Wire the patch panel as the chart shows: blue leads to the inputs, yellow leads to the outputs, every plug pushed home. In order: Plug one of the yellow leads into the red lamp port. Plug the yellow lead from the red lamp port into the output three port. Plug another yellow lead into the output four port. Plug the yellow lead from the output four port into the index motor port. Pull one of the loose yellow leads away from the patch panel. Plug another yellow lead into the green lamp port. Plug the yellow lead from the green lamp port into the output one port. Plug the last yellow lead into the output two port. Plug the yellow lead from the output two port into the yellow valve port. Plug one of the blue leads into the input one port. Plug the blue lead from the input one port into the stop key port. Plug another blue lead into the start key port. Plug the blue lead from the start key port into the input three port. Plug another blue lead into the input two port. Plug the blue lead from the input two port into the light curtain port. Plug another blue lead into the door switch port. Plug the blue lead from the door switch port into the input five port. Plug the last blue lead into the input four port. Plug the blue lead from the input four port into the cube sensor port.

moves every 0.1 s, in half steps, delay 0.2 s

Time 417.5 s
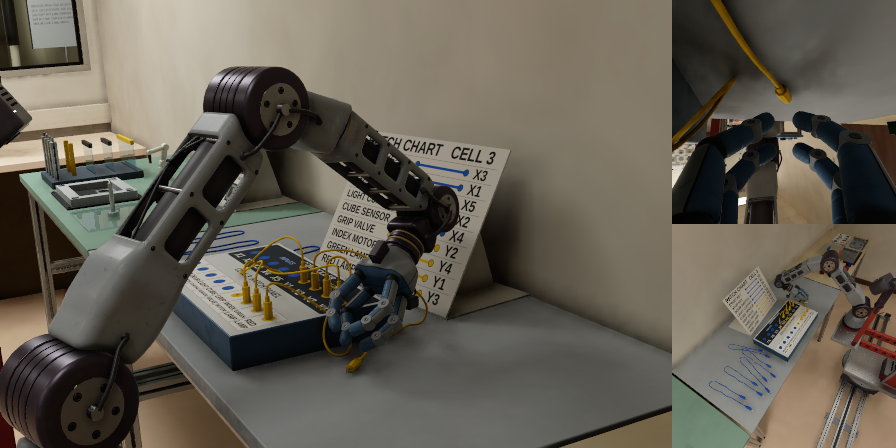C514 R494616555448555435577499437018t518483647i518517646m482516646r482483646e468532542

R500514500
R500508500
hold
hold
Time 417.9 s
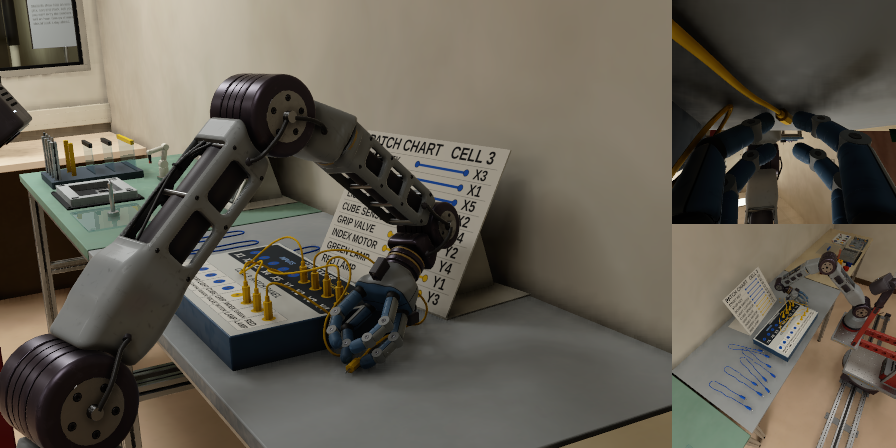C514 R494622555448555435577499437018t518483647i518517646m482516646r482483646e469534543

hold
Rt501504500i500497500m500497500r500503500
R497500499t501505500i500495500m500495500r500505500
Rt500506500
Rt500506500i500495500m500495500r500505500
Rt500500499i500500499m500495500r500505500
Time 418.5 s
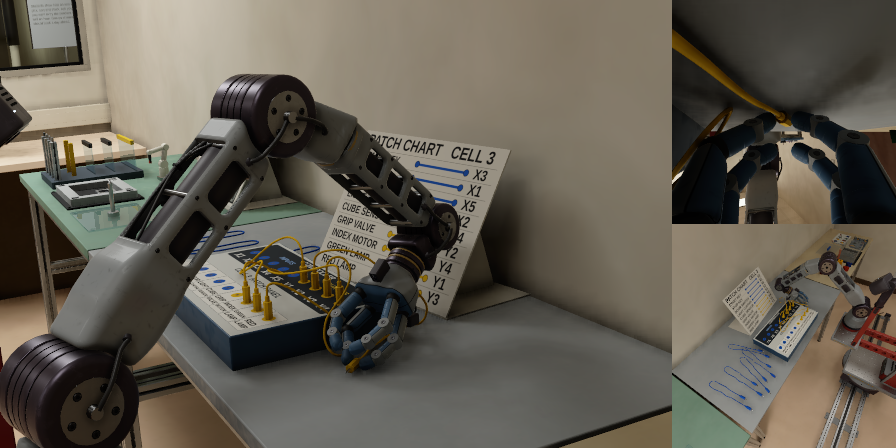C514 R493622555448555435577499437013t518486647i518514647m482514647r482486647e469534543

Rt500499499i500500499m500495500r500505500
Rm500495500r500505500
Rm500495500r500505500
Rm500495500r500505500
